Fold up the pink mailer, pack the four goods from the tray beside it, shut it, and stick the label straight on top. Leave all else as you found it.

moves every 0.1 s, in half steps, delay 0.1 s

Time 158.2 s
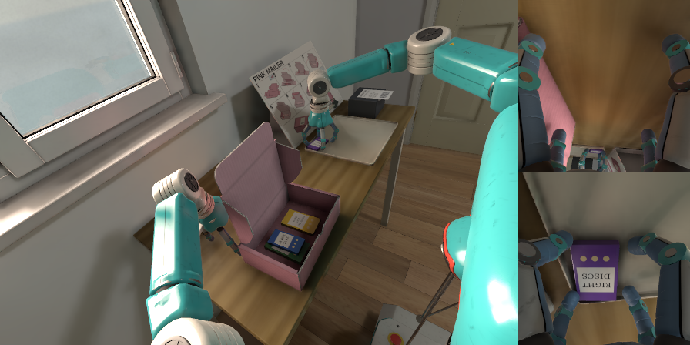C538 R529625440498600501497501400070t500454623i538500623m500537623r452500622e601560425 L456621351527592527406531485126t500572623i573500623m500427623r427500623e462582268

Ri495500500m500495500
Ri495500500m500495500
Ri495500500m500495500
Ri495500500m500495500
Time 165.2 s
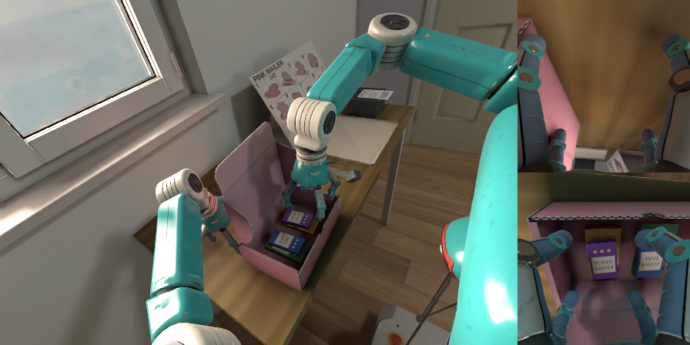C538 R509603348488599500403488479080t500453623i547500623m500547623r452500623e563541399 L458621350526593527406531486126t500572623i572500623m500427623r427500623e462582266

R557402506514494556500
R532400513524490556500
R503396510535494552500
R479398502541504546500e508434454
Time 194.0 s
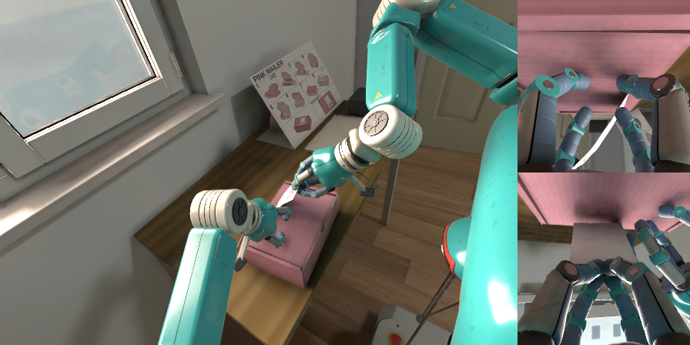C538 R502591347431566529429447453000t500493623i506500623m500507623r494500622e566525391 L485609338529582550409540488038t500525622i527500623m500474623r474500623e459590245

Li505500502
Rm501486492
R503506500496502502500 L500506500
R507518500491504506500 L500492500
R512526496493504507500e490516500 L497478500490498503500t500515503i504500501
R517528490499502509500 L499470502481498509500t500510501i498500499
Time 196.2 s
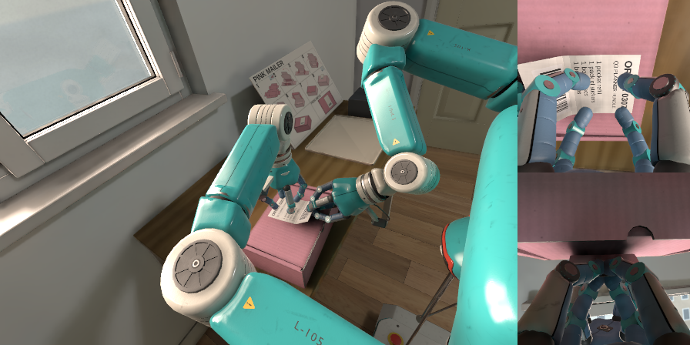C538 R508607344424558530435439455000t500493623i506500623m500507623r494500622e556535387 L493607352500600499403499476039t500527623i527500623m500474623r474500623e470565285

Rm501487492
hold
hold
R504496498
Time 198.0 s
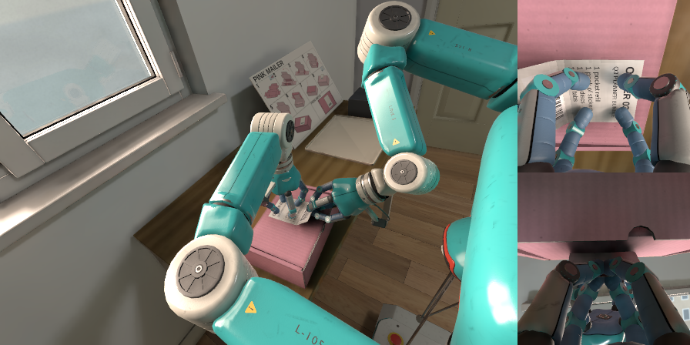C538 R508607344424558530435439454000t500493623i506500623m500507623r494500622e556535387 L493611352499600500403499476039t500527623i527500622m500474622r475500623e470568285

Rt500503499i495500497m500497498r505500497 Lr507500498
Rt500499500i501500500m500501500r499500500 L504518501500502497500m500503500r502500500
R500496500t500498500i502500500m500502500r498500500 Li500500501m500500501r499500501
Rt500496500i504500500m500503500r497500500 Lt500499501i502500501m500498501r497500501
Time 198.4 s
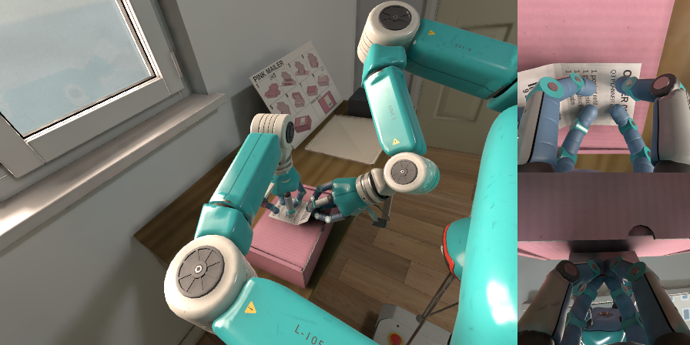C538 R508607344424558530435439455003t500493623i507500623m500509624r492500623e556535387 L492612352498600499403498476029t500524621i520500620m500482620r482500621e470568284

Rt500495500i505500500m500504500r496500500 Lt500500501i504500501m500496501r496500501
Rt500491500i510500500m500508499r492500500 Li504500502m500495502r495500502
Rt500490501i511500501m500506500r494500501 Lt500501502i505500502r495500502
Rt500489502i512500501m500504500 Li505500502m500495502r495500502
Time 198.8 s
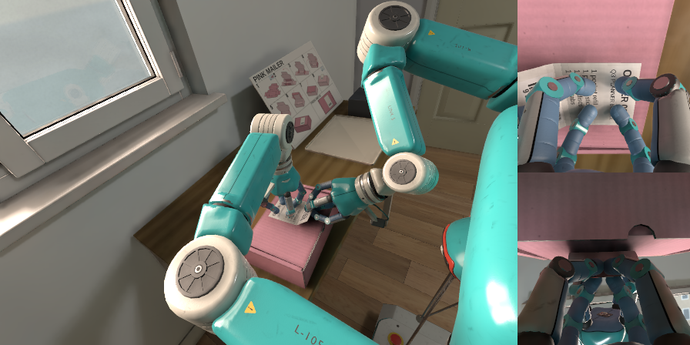C538 R507607344424558530435439455010t500490621i509500621m500514623r487500622e556535387 L492612352498600499403498476029t500523621i520500620m500481620r481500621e470568285

Rt500489502i513500502 Lt500502502
Rt500488503i513500503 Li505500502m500495502r495500502
Rt500489504i513500504 Lm500495502
Rt500496502i504500502m500496498r504500498 Li505500502r495500502
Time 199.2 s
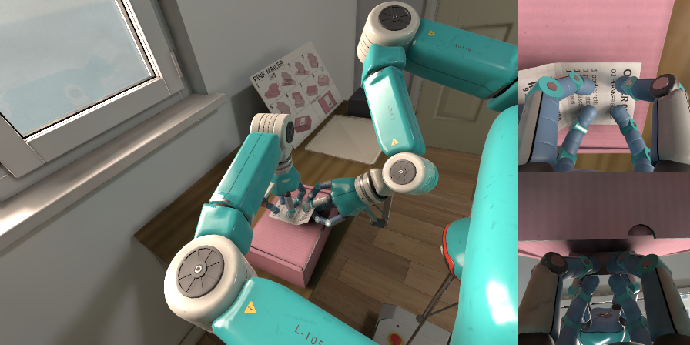C538 R508607344424558530435439454017t500486620i513500620m500516623r485500623e556535387 L492611352498600499403498476030t500524621i521500621m500480621r480500621e470568285

Rt500502500i496500499m500491496r509500496 Lm500495502
Rt500503499
Rt500503499i496500498m500496498r504500498 Lm500495502
Ri496500499
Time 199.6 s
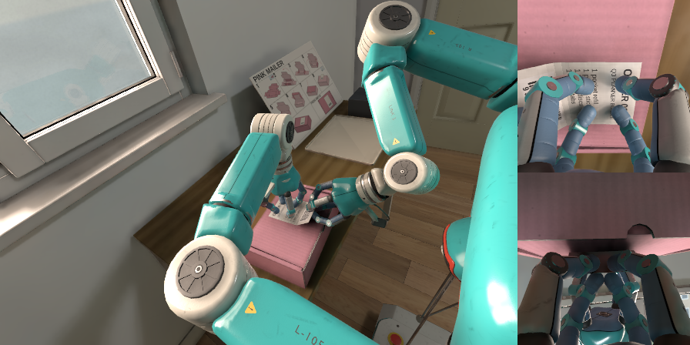C538 R508607343424558530435439454010t500486621i514500621m500509620r492500620e556535387 L492611352498600500403498476031t500524622i521500621m500480621r479500621e470568285

Ri498500500m500501501r499500501 Li505500502
Rt500500501i499500500 Lr495500502
Rm500502501r498500501
Rt500498502i504500502m500506502r493500502
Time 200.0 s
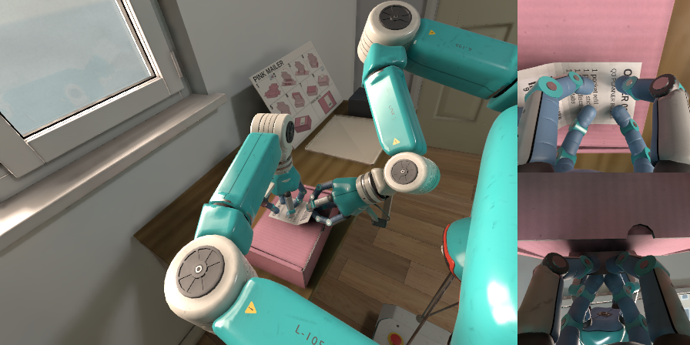C538 R508607344424558530435439454011t500486622i512500621m500510621r491500621e556535387 L492611352498600499403498476031t500524622i521500621m500480621r479500621e470568285

R500498500m500506502
hold
hold
R499498502
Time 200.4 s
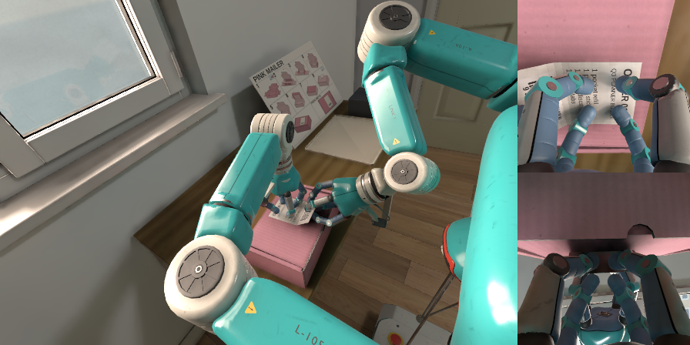C538 R508607344424558530435439454017t500484623i515500623m500515623r485500623e556535387 L492611352498600499403498476031t500524622i521500621m500479621r479500621e470568284

hold
hold
hold
R504498498t500492500i509500500m500509500r492500500 Lm500495502
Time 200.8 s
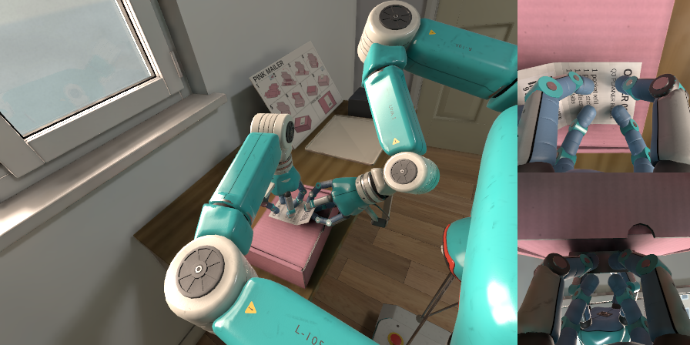C538 R508607344424558530435439454018t500484623i516500623m500516623r484500623e556535387 L492611352499600499403498476031t500524622i521500621m500479621r479500621e470568284

R508498496t500489500i511500500m500511500r489500500
R513498492
R516496492
R521494488
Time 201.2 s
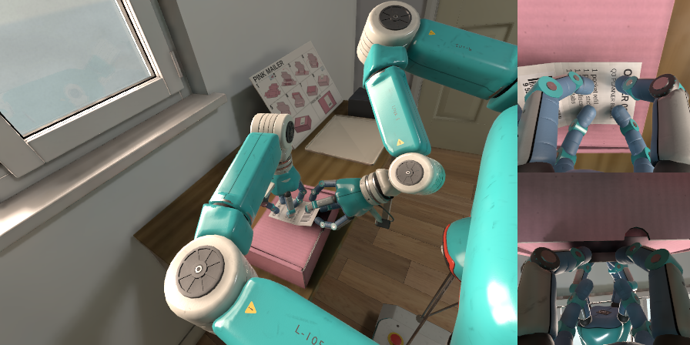C538 R510607342424558530435439454038t500474623i525500623m500525623r475500623e556535387 L492611352499600499403498476031t500524622i522500621m500479621r479500621e470568284

R526494484498502496500
R529500479493506483500
R533508474488510469500
R536514474485512460500e499498494
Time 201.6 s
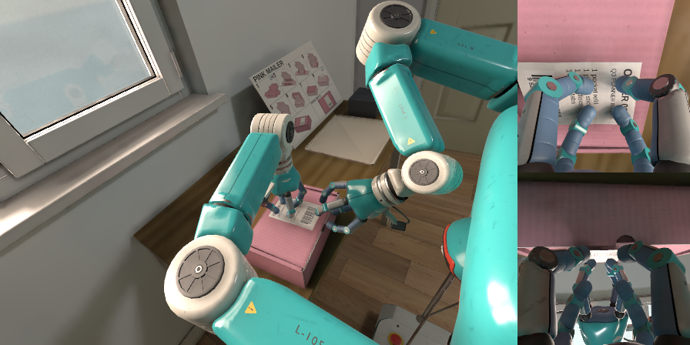C538 R517607338434569530426446460040t500473623i527500623m500527623r473500623e555535385 L492611352499600500403498476031t500524622i522500621m500479621r479500621e470568284

R533520474484512457500
R520534482488508469500
R506550495493504483500
R498554503497502493500
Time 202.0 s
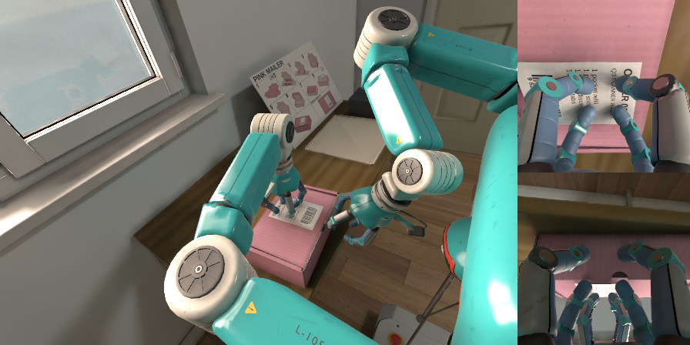C538 R522614334453584527413461469040t500473623i527500623m500527623r473500623e554536384 L492611352499600500403499476031t500524622i522500621m500479621r479500621e470567284

R490546507
R486526510
R483508510
R488500506
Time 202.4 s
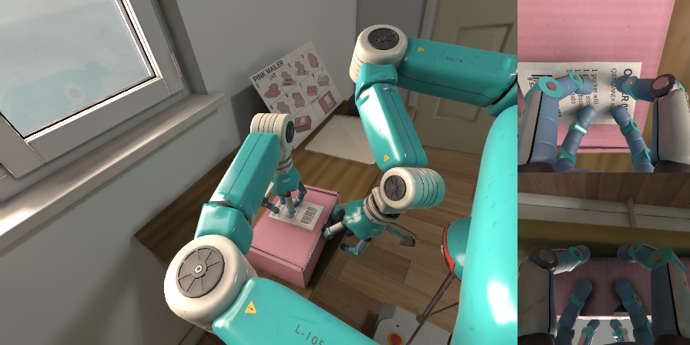C538 R520622335454585527413462470040t500473623i527500623m500527623r473500623e551544385 L492611352499600499403498476031t500524622i522500621m500479621r479500621e470567284

R495498504
Lt500502501
Rm500501501r499500501
L506518499
L512516496501500498500
L520514492502500501500
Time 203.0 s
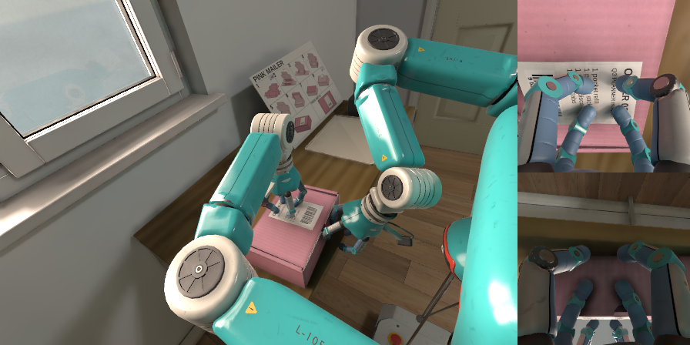C538 R520622335454585527413462470039t500473623i527500623m500526623r474500623e552544385 L492611352498600500403498476032t500525622i522500621m500479621r478500622e470568284

L528516485t500500501i504500502m500496502r498500501
Rr498500501 L533516482t500498500i502500501m500498501r501500500
L535516478498500499500r501500500
L535516478i504500502m500496502
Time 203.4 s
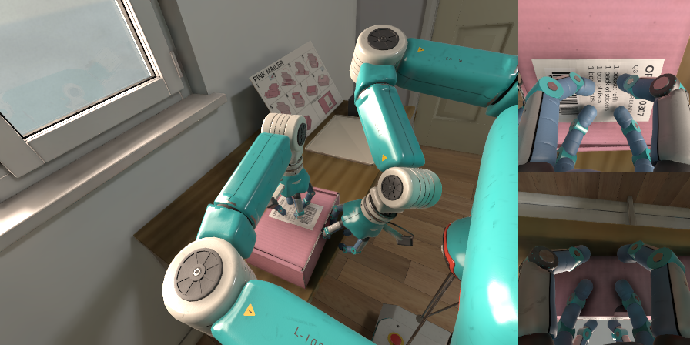C538 R520622335454585527413462470039t500473623i527500623m500526623r474500623e551544385 L498611350497600501403497476031t500526622i520500620m500481620r476500622e469568284

L532516479i505500502m500495502r499500500
Rr498500500 L527514483498502499500t500500501
L518512488r498500501
Rm500502500r497500500 Lt500501501i503500501m500496501
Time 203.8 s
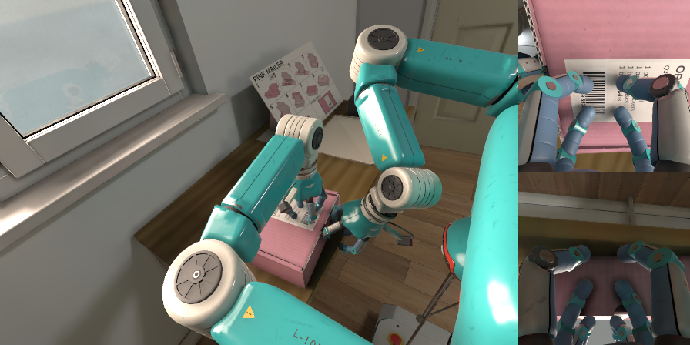C538 R520622335454585527413462470039t500473623i527500623m500526623r474500623e551544385 L503612346496600502403496477034t500525622i523500622m500478622r476500622e469568283

Li503500501
hold
L503512495500500497500
L505510496502500504500m500498501
Rr496500501 L508510496507500510500i502500501
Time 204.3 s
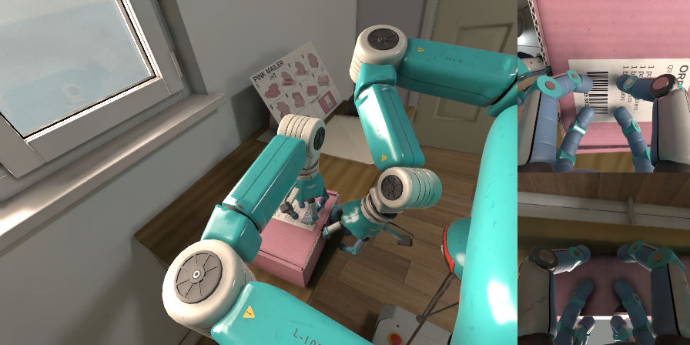C538 R520622335454585527413462470039t500473623i527500623m500526623r474500623e551544385 L503612346496600502403496477035t500525622i524500622m500477622r475500622e469569283

L508508496508500513500
L505508496508500513500
Rr496500501 L504508498506500509500t500501500i505500502m500495502r499500500
Rm500503501 L502508497i506500503m500493503
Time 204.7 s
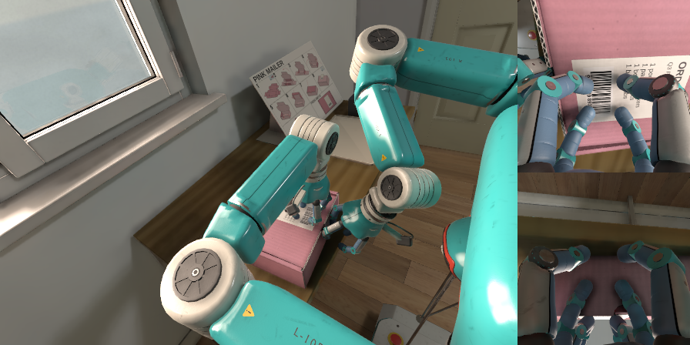C538 R519622335454585527413462470039t500473623i527500623m500526623r474500623e552544385 L504612346486599508404488476034t500526623i522500621m500478621r475500623e469567283

Li507500503m500492503
Rr496500501 Li508500504m500491504
R500498500 L500498500500500500500i509500504m500490504
Li510500504m500489504
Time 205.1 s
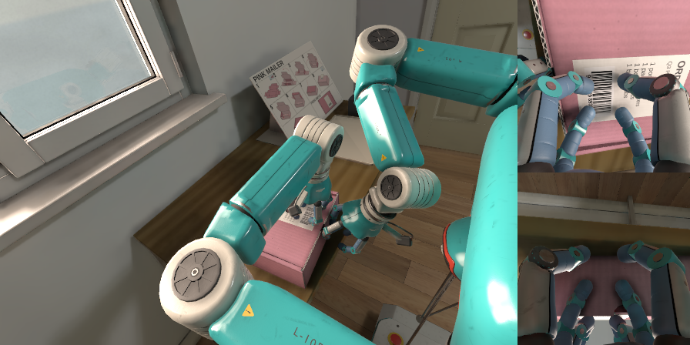C538 R519622335454585527413462470040t500473623i527500623m500526623r474500623e552544385 L504612346485599509404488476035t500527623i522500621m500478621r474500623e469567283

Rr496500501 Li510500503m500490503
Li509500503
Lm500492502
hold
Rr497500500 L502510497i508500502
R496496502 L503518495499500502500
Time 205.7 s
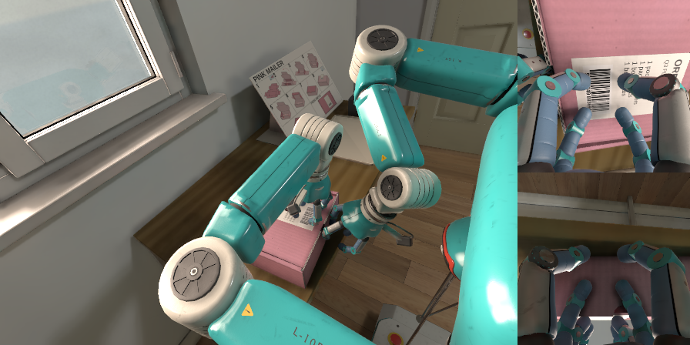C538 R519622335454585527413462470040t500473623i527500623m500527623r473500624e551544385 L504611346486599509404488476041t500527623i526500624m500472624r474500623e469567283

Rm500501500 L503522495
Li509500502m500494502
L500520497497500500500
hold
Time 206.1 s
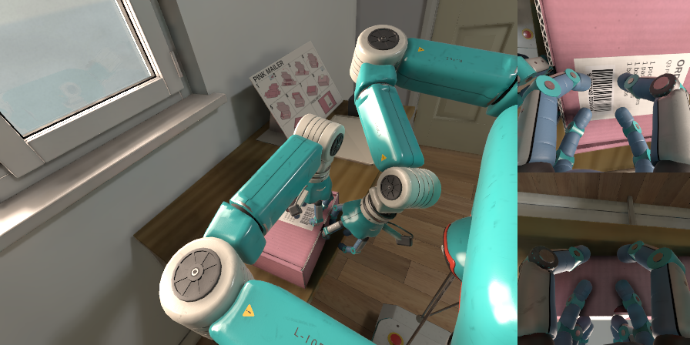C538 R519622335454585527413462470040t500473623i527500623m500527623r473500623e552544385 L505611345485598509404488476040t500527623i526500622m500473623r474500623e469567283

Rt500499500i502500500m500503500r495500501 Lt500502500i512500503m500491503r497500500
R506488499t500490500i510500500m500512500r486500500 L498506499t500510500i522500502m500481502r489500500
R517474493t500482500i518500500m500524499r475500499 L496488499497500500500t500518500i534500500m500470500r481500500
R530456506498500496500t500483500i517500500m500521499r473500498 L493464493498500496500t500517500i536500498m500467499r483500500
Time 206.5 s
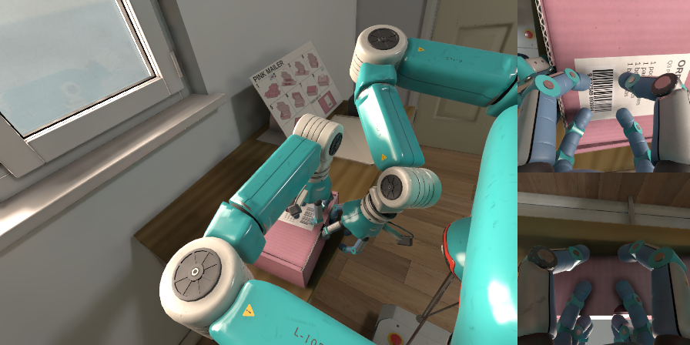C538 R520621335454585527413462470045t500471623i529500623m500530623r470500623e552543385 L504611346486599508404488476045t500530623i528500623m500472623r471500623e469567283

R537440534496500492500m500511500r486500499 L487442481499498494500i520500497m500481498e487454476
R540430565492500487500m500502500r498500500 L473444451504492491500t500504500i498500499m500501499e469454441
R541424588490500483500r504500501 L457458415510486483500i489500501m500509500e448484394
R538424598490500483500r505500501 L447470391512482479500i489500501m500509500e444504362
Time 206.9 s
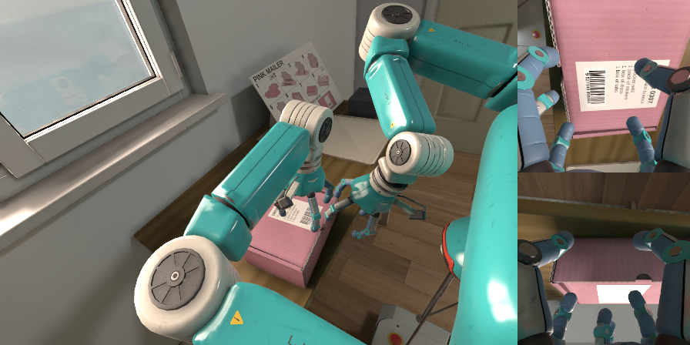C538 R528608345460589523410467471080t500454623i545500623m500547623r450500623e569533401 L500601338492599509404495471087t500546623i556500622m500446623r454500623e462560270

R537424603492500484500 L446470383512480479500i493500501
R535432599494500488500r502500500 L446468383512480479500m500503500
R529444590495500489500 L444470382512482476500i498500500
R523458571497500490500 L448472390511482478500
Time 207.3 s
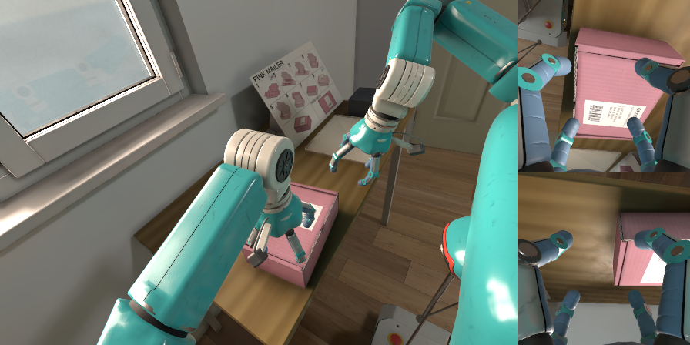C538 R535594364469593517407474473080t500454623i546500623m500547623r453500623e592530413 L489595316505598518409512459080t500546623i547500623m500453623r454500623e456561243

R517470549 L455474402510484483500
R509482529 L462478422508488486500e530496389
L472484443505490489500
L483490468
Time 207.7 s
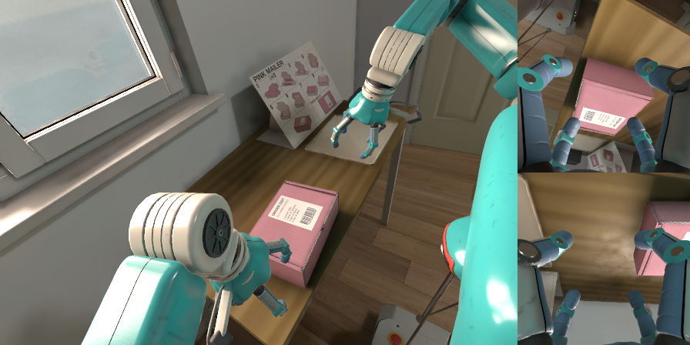C538 R539587376472595516406477473080t500454623i546500623m500547623r454500623e606530418 L479590295516595527418528451079t500546623i546500623m500454623r454500623e461560212

L494494488501498498500
hold
R501498498498500499500
hold
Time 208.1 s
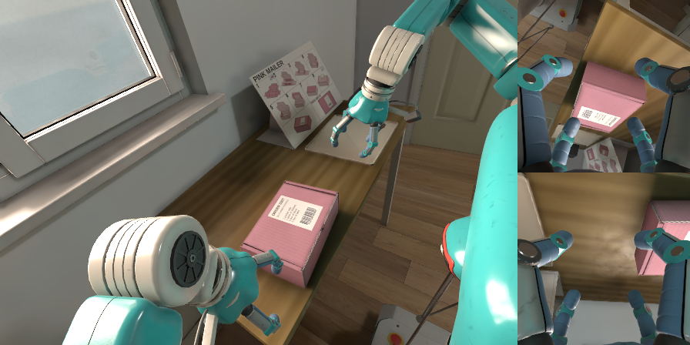C538 R539587376473595516406477473080t500454623i546500623m500547623r454500623e606530417 L477589291518594529420531449079t500546623i546500623m500454623r454500623e463559206

hold
hold
hold
hold
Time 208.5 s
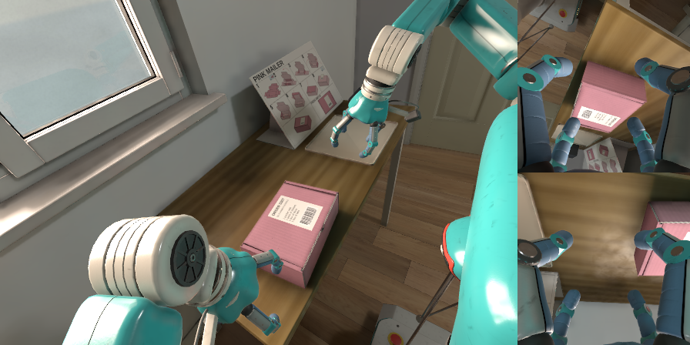C538 R539587376473595515406478473080t500454623i546500623m500547623r454500623e606530418 L477589291518594529420531449079t500546623i546500623m500454623r454500623e463559206

hold
hold
L501498498
hold
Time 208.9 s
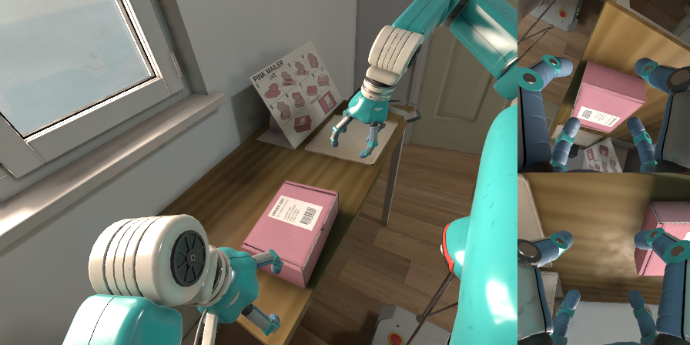C538 R539587376473595515406478473080t500454623i546500623m500547623r454500623e606530418 L477589291518594529420531449079t500546623i546500623m500454623r454500623e463559206

done
